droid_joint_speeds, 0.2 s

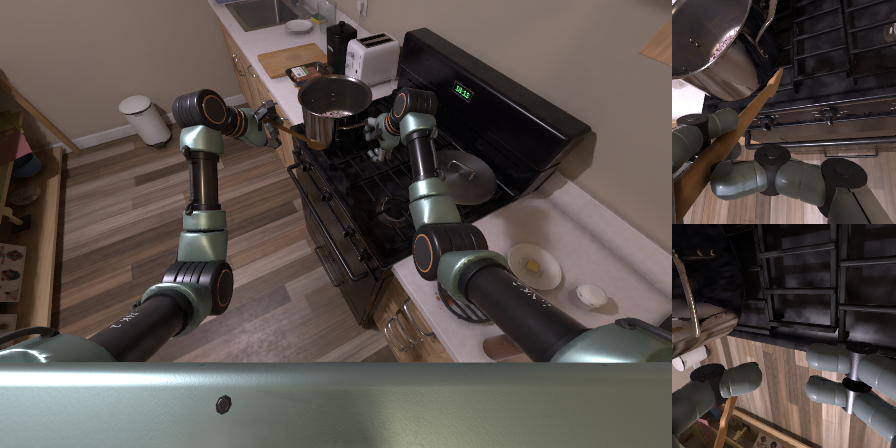R joints 46 -8 62 8 -79 159, 740 -102 1124, 46 28 -84, -76 -36 -54, 26, tips 0 -22 130, 12 21 131, -12 21 131. L joints 34 1 93 27 -87 25, 682 144 1203, 58 -43 -69, -81 -40 -42, 0, tips 0 -25 105, 12 -39 146, -12 -37 146. Torso joints 901. Base. Head 0 57. Camera 126 1 1649, 54 0 -84, 0 -100 0

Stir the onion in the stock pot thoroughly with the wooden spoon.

[0.00, 0.00, 0.00, 0.00, 0.00, 0.00, 0.79, 0.000, 0.000, 0.000, 0.000, 0.000, 0.000, 0.000, 0.000, 0.000, 0.10, -0.12, 0.61, -0.90, -0.35, -0.36, 1.00, 0.000, 0.000, 0.000, 0.000, 0.000, 0.000, 0.000, 0.000, 0.000, 0.000, 0.000, 0.000, 0.00, 0.00, 0.00]
